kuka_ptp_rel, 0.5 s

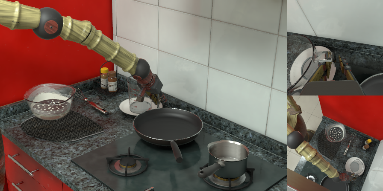R joints -28 44 54 29 57 27 -79, 755 511 63, 30 59 -75, 87 -48 -4, 27. Torso joints 393. Camera 771 -1302 898, -5 91 -41, 100 5 0

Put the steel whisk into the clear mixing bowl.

PTP_REL {A1 2.22, A2 -12.90, A3 7.32, A4 5.88, A5 0.22, A6 2.33, A7 -4.36}
